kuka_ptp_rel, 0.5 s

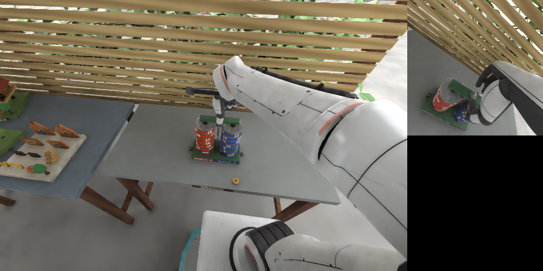R joints -24 -16 124 -34 46 25, 508 161 267, 0 1 -100, 100 -1 0, 26, tips 23 33 155, 23 99 157, 9 61 100, -14 58 87, -31 55 79. Torso joints 475. Base. Camera 16 166 736, 63 8 -77, 12 -99 0

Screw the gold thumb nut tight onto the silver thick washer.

PTP_REL {A1 -2.68, A2 -5.10, A3 0.11, A4 -11.77, A5 13.32, A6 12.89}
GRIP(26.8)
SET_middle({middle_x -0.3, middle_y 0.1, middle_z 2.4})
SET_ring({ring_x -0.1, ring_y -0.2, ring_z 3.3})
SET_little({little_x 0.2, little_y -0.5, little_z 2.5})
